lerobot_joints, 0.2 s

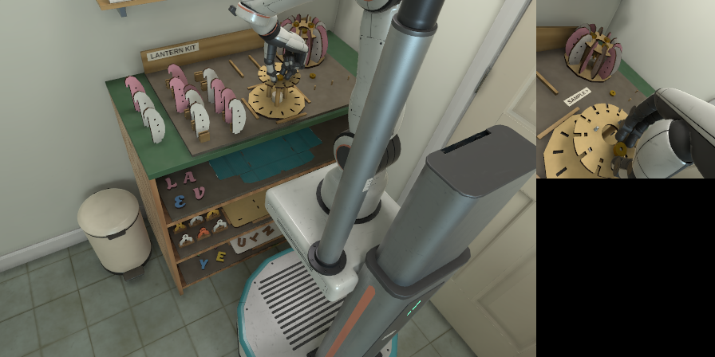R joints -8 6 119 -63 73 90, 535 -64 1009, -1 0 -100, 18 -98 -1, 25, tips 21 43 176, 34 90 178, 9 90 178, -14 57 93, -31 57 83. Torso joints 533. Base. Camera -336 526 1699, 55 -37 -75, -49 -87 7
{"j1.pos": -8.1, "j2.pos": 5.9, "j3.pos": 118.5, "j4.pos": -62.8, "j5.pos": 73.0, "j6.pos": 90.1, "grip.pos": 19, "thumb_x.pos": 21.1, "thumb_y.pos": 43.1, "thumb_z.pos": 176.1, "index_x.pos": 33.8, "index_y.pos": 89.5, "index_z.pos": 178.3, "middle_x.pos": 8.7, "middle_y.pos": 89.9, "middle_z.pos": 178.4, "ring_x.pos": -13.7, "ring_y.pos": 57.1, "ring_z.pos": 93.5, "little_x.pos": -30.7, "little_y.pos": 57.1, "little_z.pos": 82.7, "t1.pos": 533.1, "forward.pos": 0.0, "left.pos": 0.0, "turn_left.pos": 0.0}

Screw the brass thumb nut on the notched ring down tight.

{"j1.pos": -4.7, "j2.pos": -2.1, "j3.pos": 127.7, "j4.pos": -61.1, "j5.pos": 52.2, "j6.pos": 78.2, "grip.pos": 18, "thumb_x.pos": 21.0, "thumb_y.pos": 43.0, "thumb_z.pos": 176.1, "index_x.pos": 33.5, "index_y.pos": 90.2, "index_z.pos": 178.3, "middle_x.pos": 8.6, "middle_y.pos": 89.9, "middle_z.pos": 178.4, "ring_x.pos": -13.8, "ring_y.pos": 57.0, "ring_z.pos": 93.4, "little_x.pos": -30.6, "little_y.pos": 56.7, "little_z.pos": 83.1, "t1.pos": 533.0, "forward.pos": 0.1, "left.pos": -0.1, "turn_left.pos": 0.0}
